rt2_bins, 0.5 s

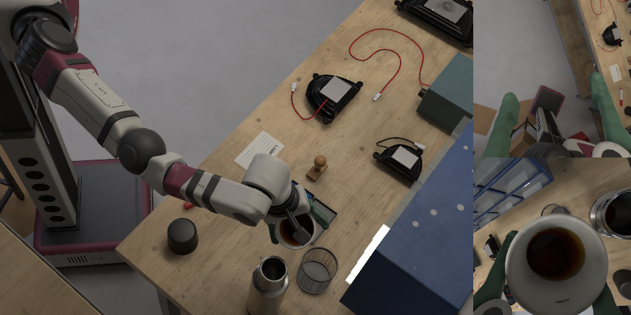R 574 -551 267, 38 -9 -92, -92 -8 -38, 87. L 260 283 512, 44 3 -90, 61 -74 27, 100. Camera 360 -981 1301, 9 50 -86, 99 -10 5

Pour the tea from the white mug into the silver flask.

0 125 123 129 137 121 128 56 128 128 128 128 128 128 0
